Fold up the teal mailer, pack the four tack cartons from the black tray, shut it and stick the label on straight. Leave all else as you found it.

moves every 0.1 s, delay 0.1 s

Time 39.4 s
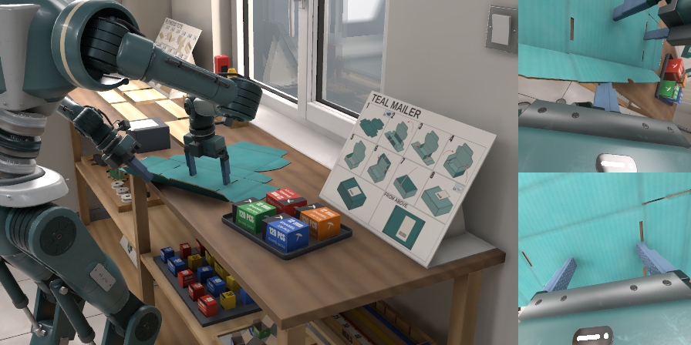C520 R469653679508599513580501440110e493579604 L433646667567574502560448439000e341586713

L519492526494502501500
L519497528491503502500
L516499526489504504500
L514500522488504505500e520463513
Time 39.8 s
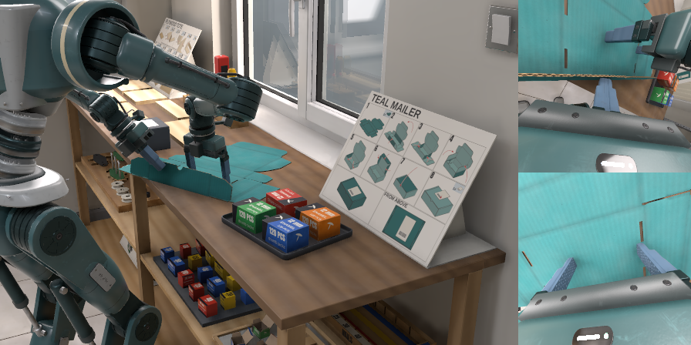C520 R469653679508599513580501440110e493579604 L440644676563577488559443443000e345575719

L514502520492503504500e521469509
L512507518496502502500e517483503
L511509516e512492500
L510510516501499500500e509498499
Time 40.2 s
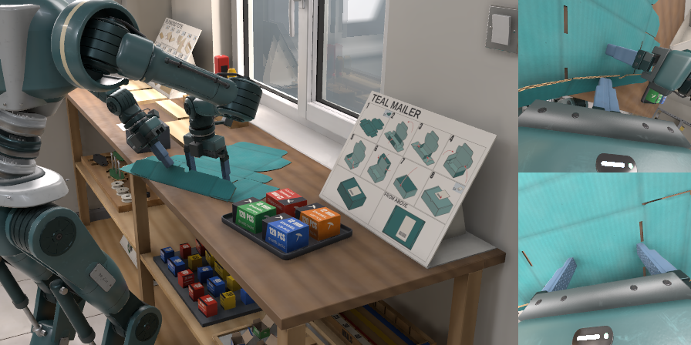C520 R470653679509599514580501440110e493579604 L443645681559578478559440447000e353566721

L509509514e505504498
L507506511e501504499
L503498505
L497490497
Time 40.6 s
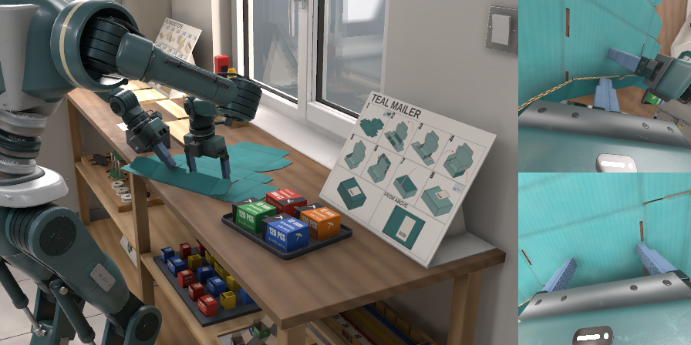C520 R470653679509599514579501439110e493579604 L444646681559578478560440447000e353566721

L489487485503498501500
L481490475505498502500
L474495471504499505500e488509499
L470500476502500508500e494502500
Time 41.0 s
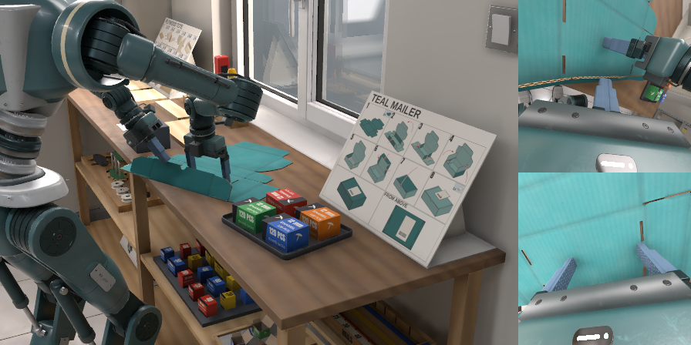C520 R470653679509599513579501439110e493579604 L436639672557580484562445444000e347569721

L468509493504499509500e491500501
L468515506506499508500e489499501
L468518512507499509500
L468518513508498509500
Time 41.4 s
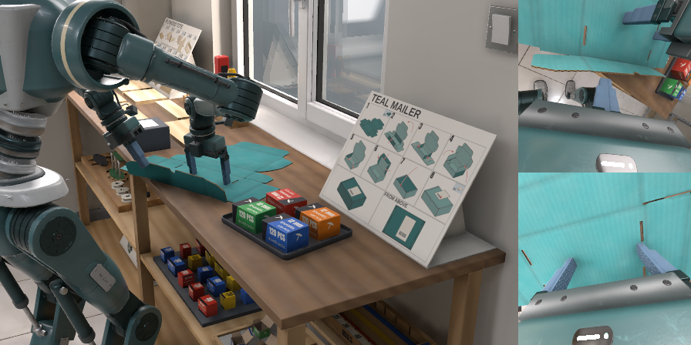C520 R470653679509599513579501439110e493579604 L423644672548587492568456442000e342569722

L471517512507498508500
L476514510506499507500
L484510507505499505500
L491507505
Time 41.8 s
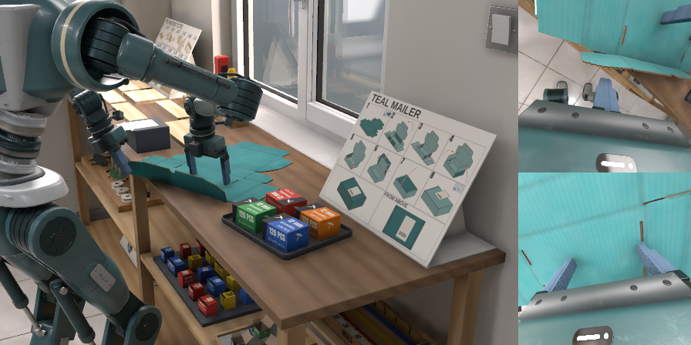C520 R470653679509599513579501439110e493579604 L411650677539592502574471439000e338571721

L496504503501500501500e500497501
Le503497501
L501500500500500501500
hold
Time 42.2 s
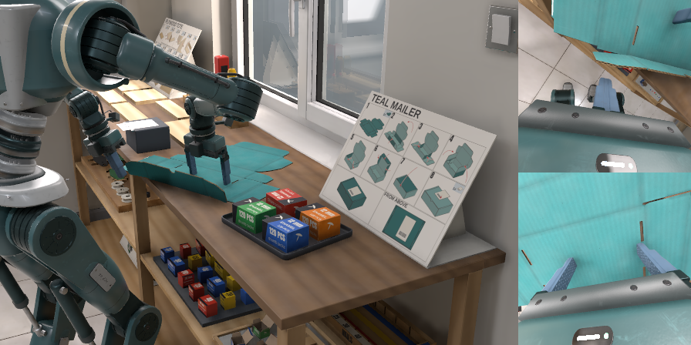C520 R470653679509599513579501439110e493579604 L410651678538593504574473439000e338570721

hold
L501501501
hold
L501501501
hold
L501502501
hold
L501501501
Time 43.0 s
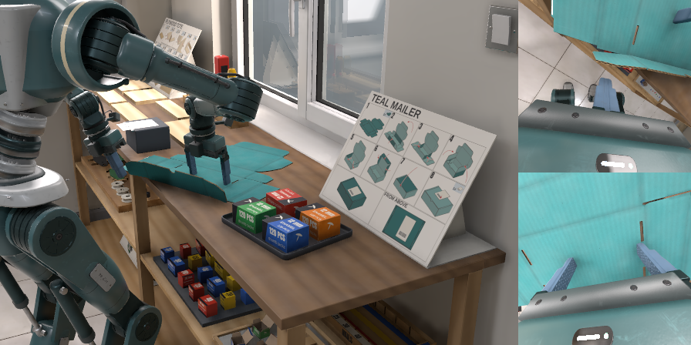C520 R470653679509599513579501439110e493579604 L410651678537593504574473439000e338570721

hold
hold
L511499496499500495500
L522497491499501491500
L526497488500501489500
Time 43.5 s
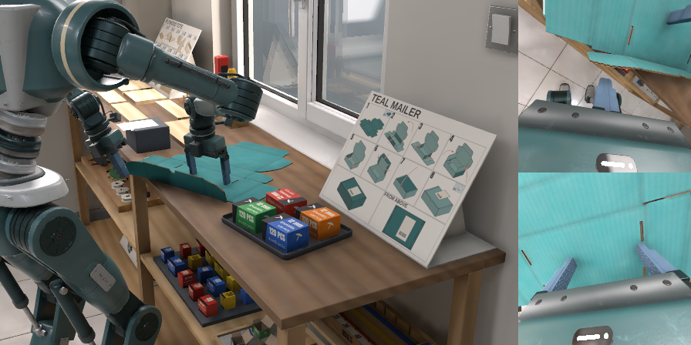C520 R470653679509599513579501439110e493579604 L416650675546589503571466439000e339573721

L528496488500501487500
L528496487500501487500e507515493
L528496488500501488500
L528495490500501488500
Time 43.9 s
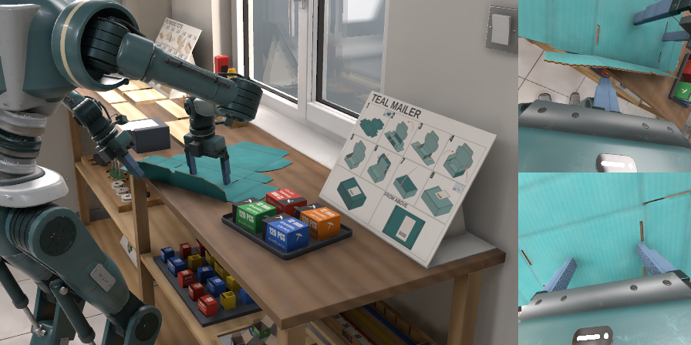C520 R470653679509599513579501439110e493579604 L426649670560580502563454438000e342580717

L526493496499501490500
L523491507498501495500
L520490519497501499500e509483508
L518494524494503502500e510473512
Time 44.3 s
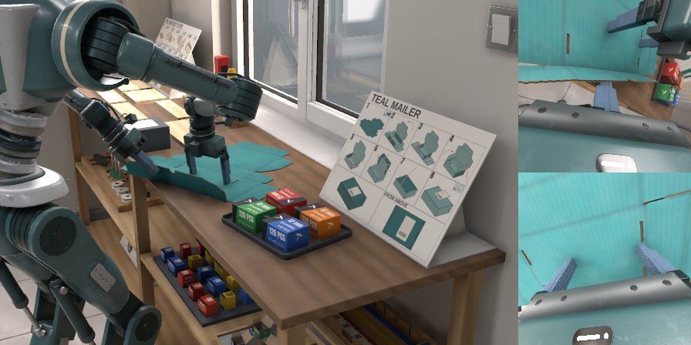C520 R470653679509599513579501439110e493579604 L437645671567574499558447438000e345579717

L518499525490505504500e513468512
L516500523488505505500e519463511
L514499521488504505500
L513505519492502504500
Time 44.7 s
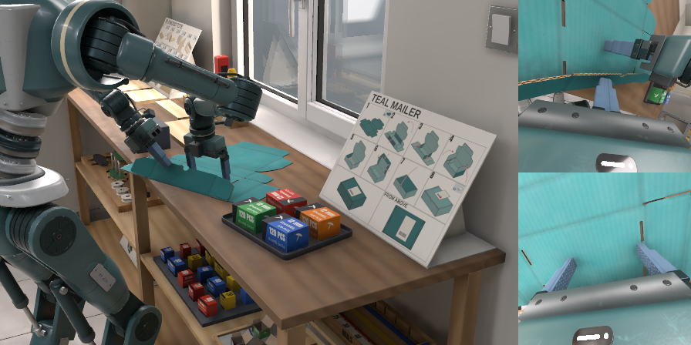C520 R470653679509599513579501439110e493579604 L443644680561577481558441444000e354564721

L511512517496501502500
L509514515
L509515514
L508513513
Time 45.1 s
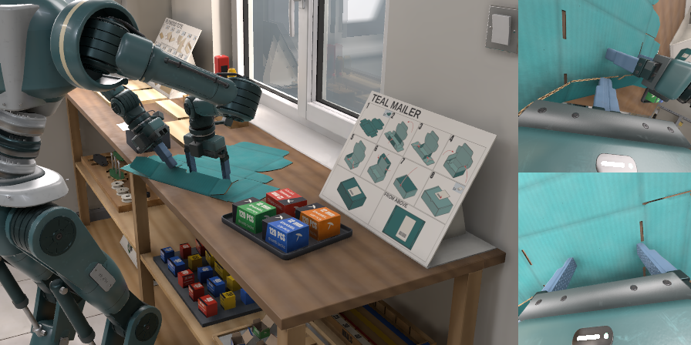C520 R470653679509599514579501439110e493579604 L445647682559577476557439446000e360558721

hold
hold
hold
hold
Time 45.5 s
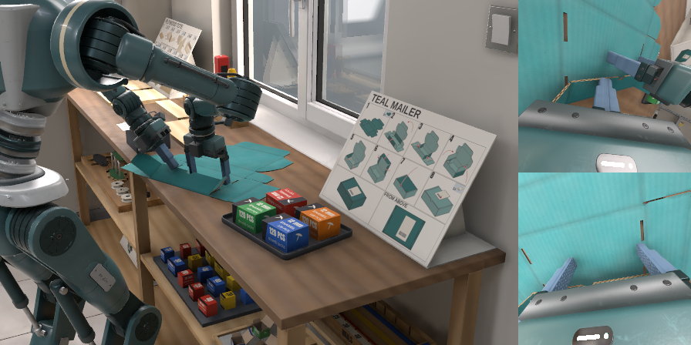C520 R470653679509599514579501439109e493579604 L446647683559577476557439445000e361559720

L505508509
hold
hold
hold
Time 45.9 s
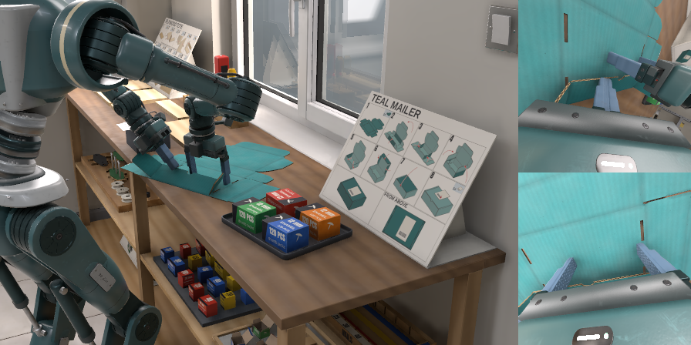C520 R470653679509599514579501439109e493579604 L446648683559577476558440445000e361558720

hold
L501498504
L496489497
R498519494 L487488485503499501500
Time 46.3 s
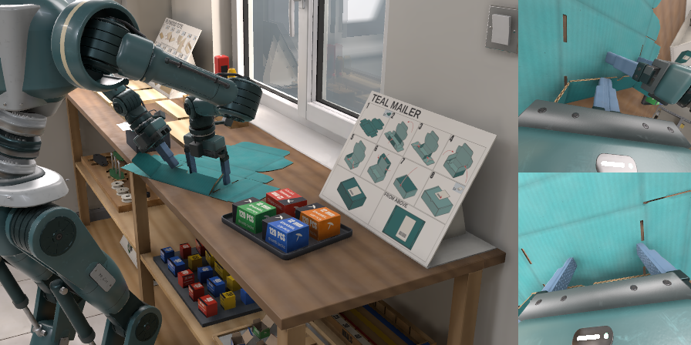C520 R470653679509599513579501439109e493579604 L445644682559578478558440445000e358559721

L479489475505499502500e480515501
L473493472503499505500
L469499475502499508500
L466509491504499509500
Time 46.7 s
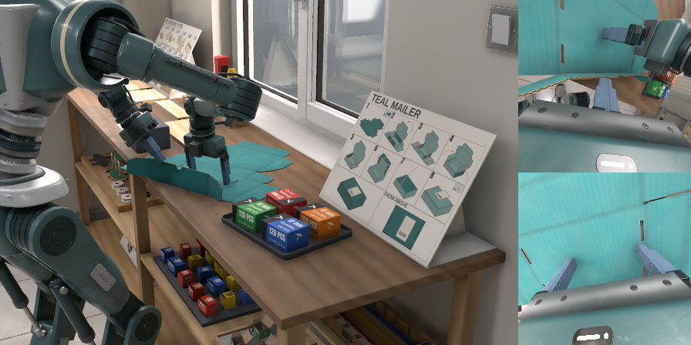C520 R470653679509599513579501439109e493579604 L434640672555582484562447442000e351563722

L466515506506499509500
L466519513508498510500e490498502
L468519514508498509500e492499501
L472517513507499508500
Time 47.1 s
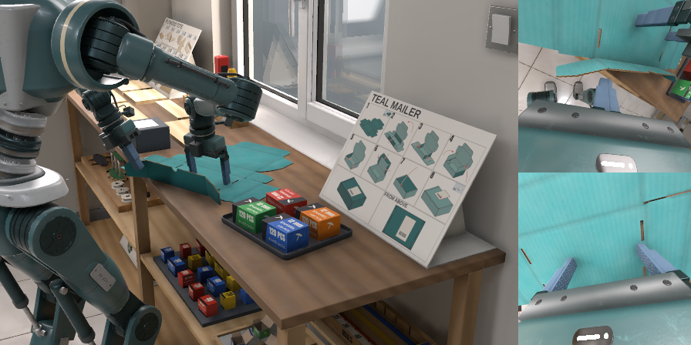C520 R470653679509599513579501439109e493579604 L418647677543590496570464438000e345563723

L475515511506499507500
L483511508505499505500
L490507505503499503500
L496504503
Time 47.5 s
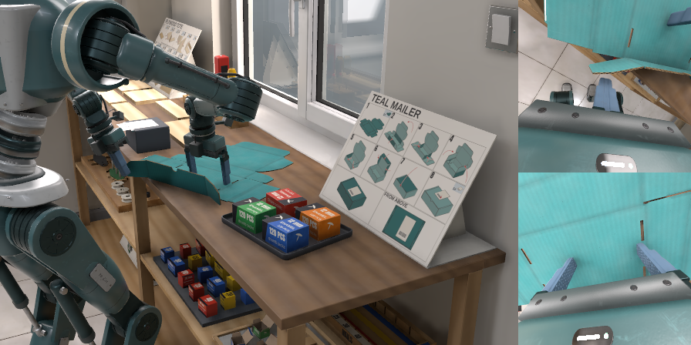C520 R470653679509599513579501439109e493579604 L411651680538592503573472437000e343564723

L499502501500500501500
L501501501
hold
hold
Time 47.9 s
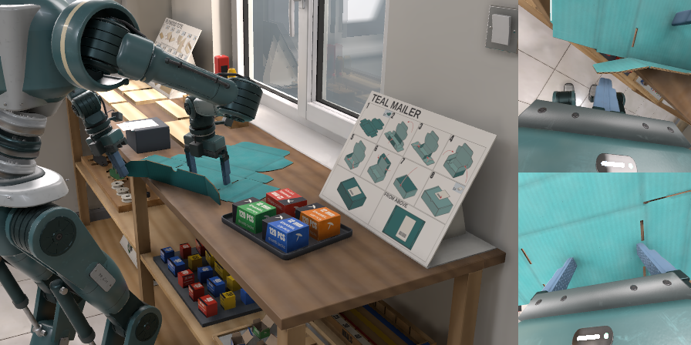C520 R470653679509599513579501439109e493579604 L411651680538593503573473437000e342564723

hold
L504502511
L508503522e500489503
L511503528e504488502
L514502528500501500500e506488502
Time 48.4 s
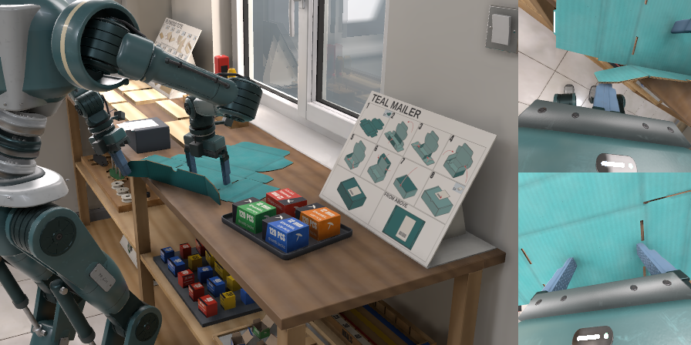C520 R470653679509599513579501439109e493579604 L413652686538593503573472437000e343560724

L518504527498501500500
L523502523496501501500
L527501516492501501500e516495499
L530501509489502500500e518501497
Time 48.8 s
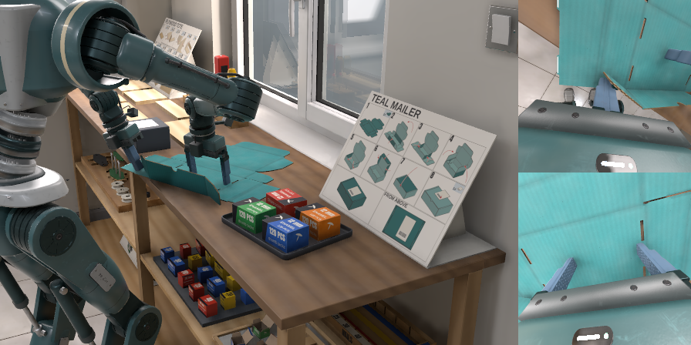C520 R470653679509599513579501439109e493579604 L422652696537593498572470437000e349557724

L531500500488502499500
L531500491489502498500
L526501483492501497500
L520501477494501495500
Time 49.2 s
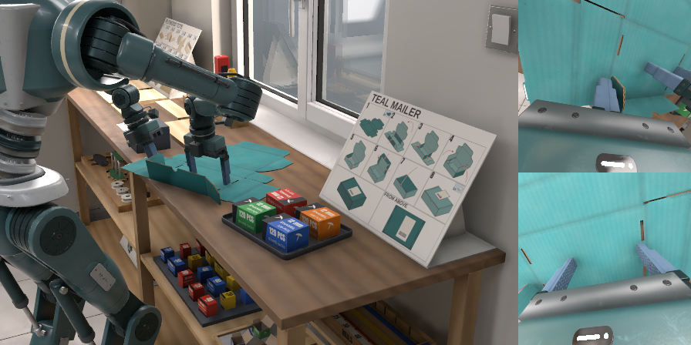C520 R470653679509599513579501439109e493579604 L436652693538590480569458442000e357559721

L513501474496501495500
L506500474497500497500e506502498
L502500480
L501501489
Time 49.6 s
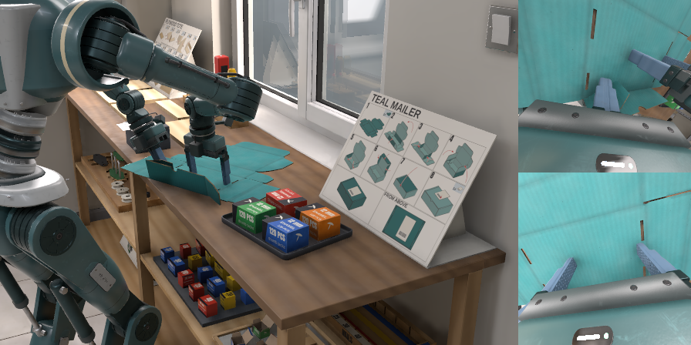C520 R470653679509599513579501439109e493579604 L439652682543587476567452443000e359561720

L502502506500500500500
L502502521
L495502532503500503500
L488501536505500506535e494488504
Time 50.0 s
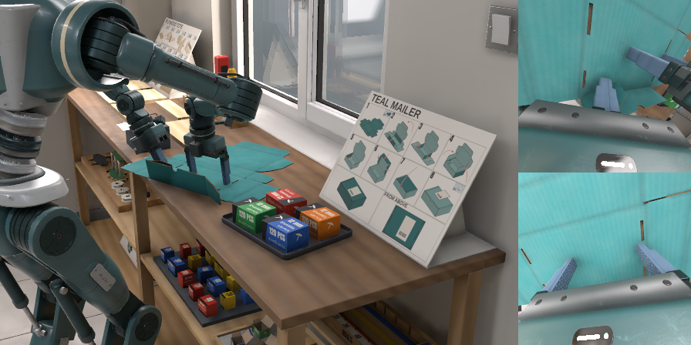C520 R470653679509599513579501439109e493579604 L438652689542588478567454442000e358560721

L481501536507499507500e492485505
L479501535508498507500e491484505
L493499538507499510500e506491500
L511496544505500514500
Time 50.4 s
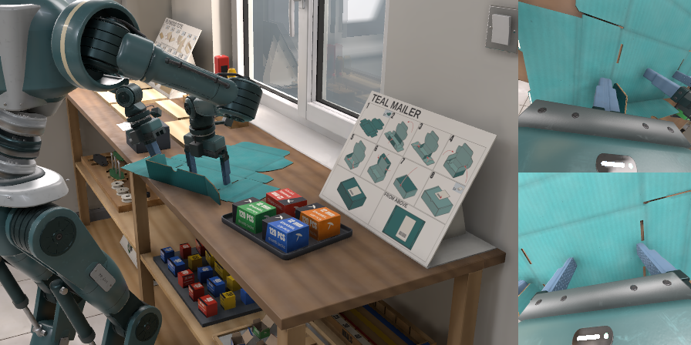C520 R470653679509599513579501439109e493579604 L431652703533593488572466440000e357555722

L519495545503501515500
L519497542502501514500
L517502535502500511500
L515509528502500507500
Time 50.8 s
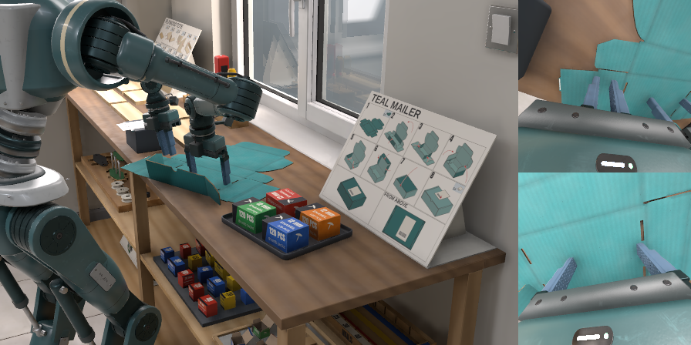C520 R470653679509599513579501439109e493579604 L440649723511599492577486438032e370558716

L510513518501500504500
L506514510
L503512505
L501509502
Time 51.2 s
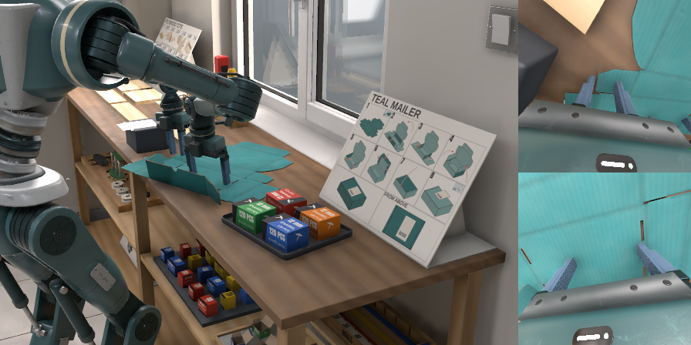C520 R470653679509599513579501439109e492579604 L443654727508599493577490437035e376564711

L501508502
hold
hold
L502507499
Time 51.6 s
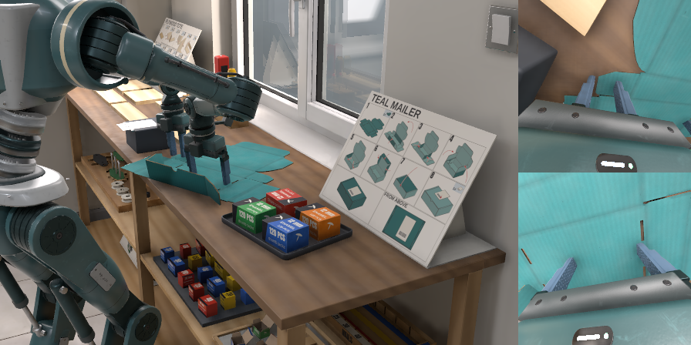C520 R470653679509599513580501439109e492579604 L443654727507600493577490437035e377565711

L503506497500499499500
L503505495
L504504493499499499500
L504503491
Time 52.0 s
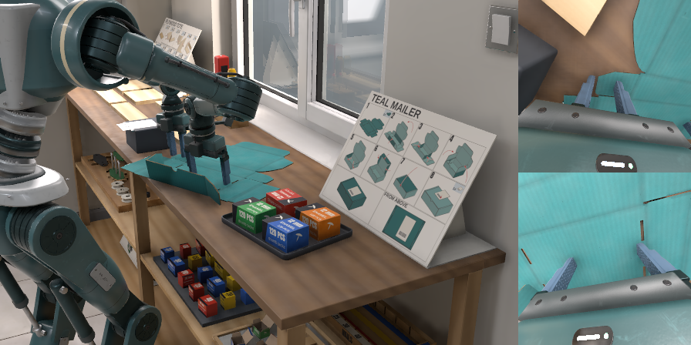C520 R470653679509599513580501439109e493579604 L443654727507600495578491438036e377564711

L503502493e500496501
L503497495
L505490495
L507485494
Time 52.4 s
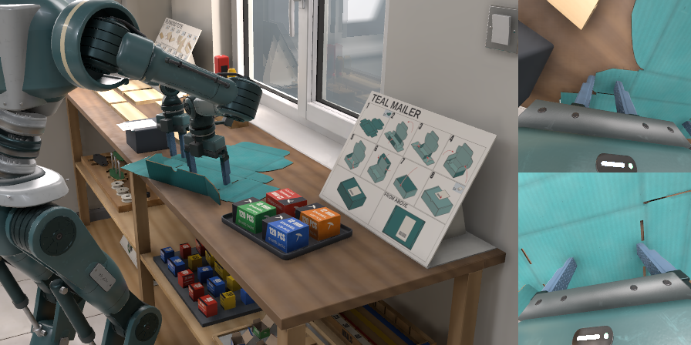C520 R470653679509599513580501439109e493579604 L444652725507600495578491439036e376561712

L509483493
L513482490497500497500
L518483487496500495500
L523487483495500494500
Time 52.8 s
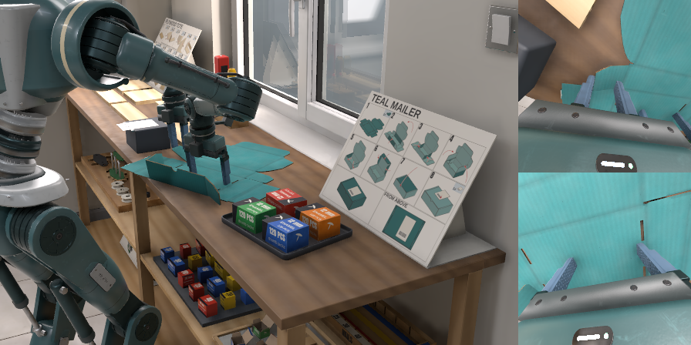C520 R470653679509599513580501439109e493579604 L446643723509599493579489439037e376557714

L528491479494500492500
L531500477492500490500e506506495
L531510477491501488500
L528521479490501487500
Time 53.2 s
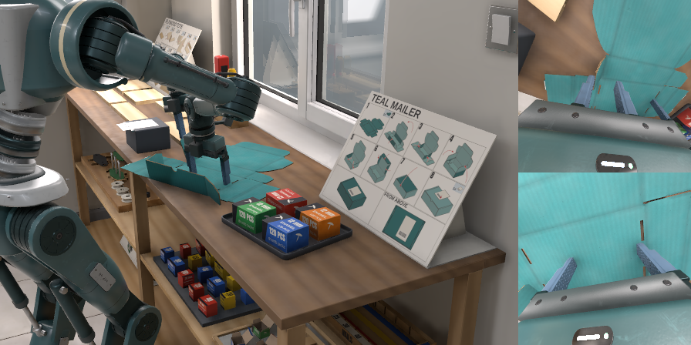C520 R470653679509599514580501439109e492579604 L457635715521597485576474441034e378555712

L522530483489500487500
L514536490491499489500
L516523491495500491500
L510518494498500495500
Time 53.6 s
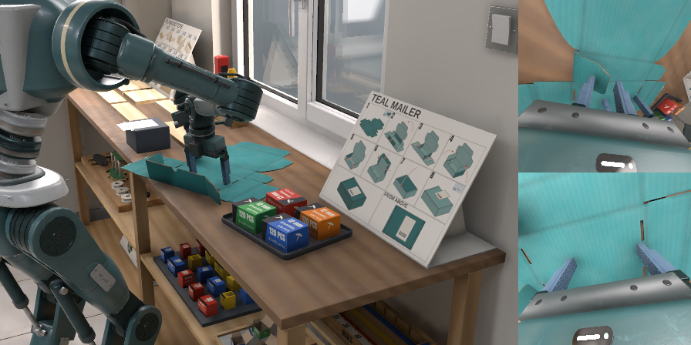C520 R470653679509599513580501439109e493579604 L464646709534590473571456445035e379569708

L506514497
L502508500499500499500
L501502500
L499494502501500502500
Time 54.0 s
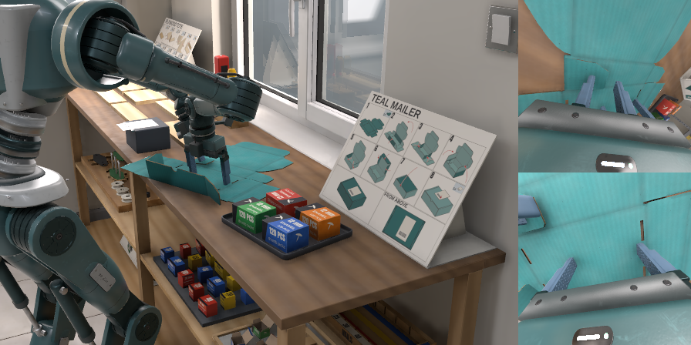C520 R470653679509599513580501439109e493579604 L466650707537588471570453446035e379571707

L495486505502500504500
L490482509504500507500e497476510
L486485511507500510500e500473508
L484493512509500512500e503479504
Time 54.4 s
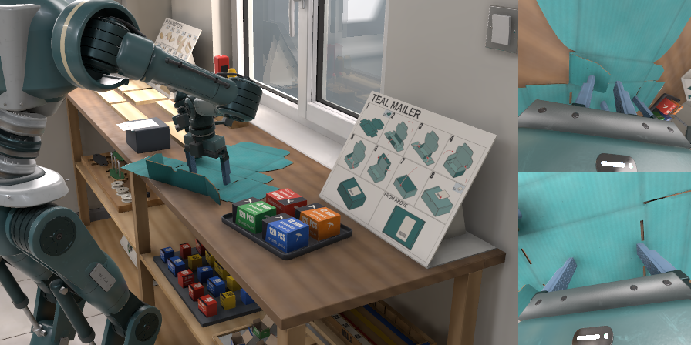C520 R470653679509599513580501439109e493579604 L463643710530592477573462443035e379562710

L483502512509500513500e506485499
L486504512508500513500
L490503513508500512500
L495502512508500511500
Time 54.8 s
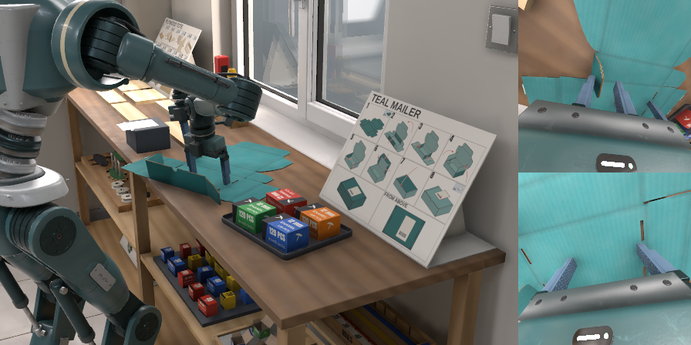C520 R470653679509599513580501439109e493579604 L455643716511599492578487439035e383557709

L500500511507500509500
L501500508504501506500
L501501505502500504500
hold
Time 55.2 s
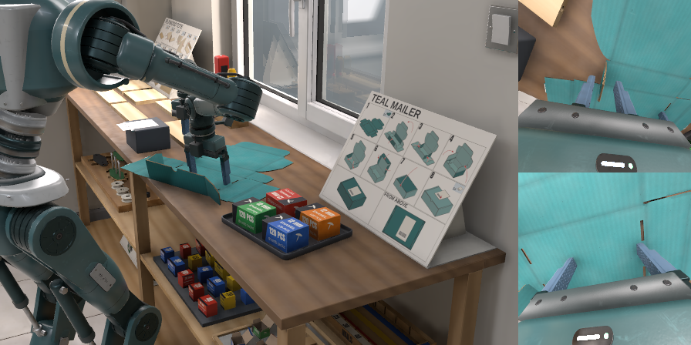C520 R470653679509599513580501439109e493579604 L455642719501600500579499439035e388558704

hold
hold
L501502501500500500494
hold
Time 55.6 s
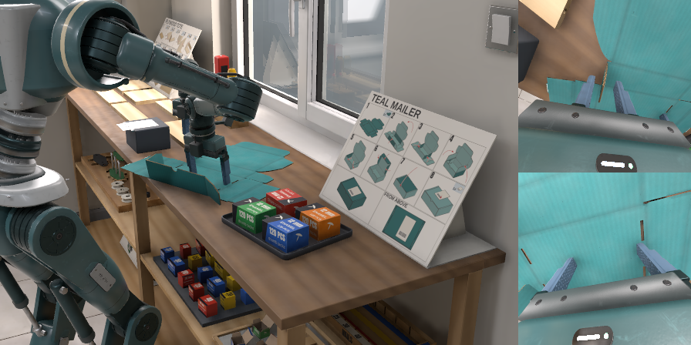C520 R470653679509599513580501439109e493579604 L455642719500600500579500439029e388558704

L501502501500500500494
hold
L501501501500500501494
hold
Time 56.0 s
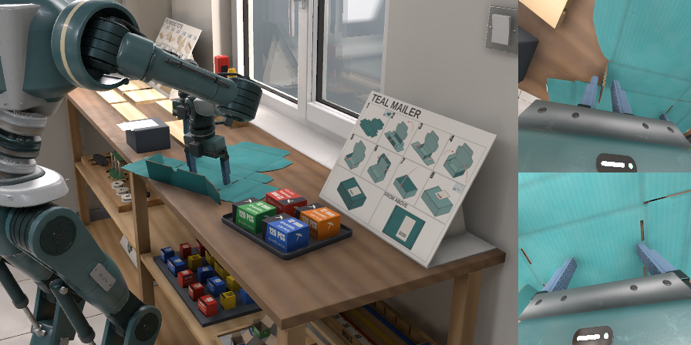C520 R470653679509599513580501439109e493579604 L455642720500600500579500439019e388558704

L501502500499500500494
hold
L501502501500500500496
hold
